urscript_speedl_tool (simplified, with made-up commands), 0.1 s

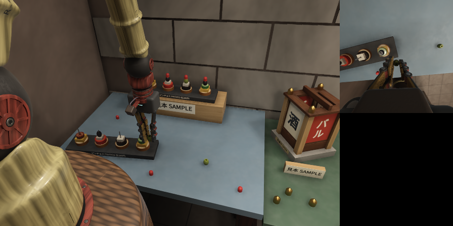R -102 571 668, 1 100 1, 94 -1 -35, 17. Base. Camera 685, -3 58 81, 100 5 0

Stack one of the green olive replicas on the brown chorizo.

speedl(in_tool([-0.021, -0.227, -0.059, 0.00, 0.00, 0.00]), a=5)
rq_move(229)
set_base([0.000, 0.000, 0.00])
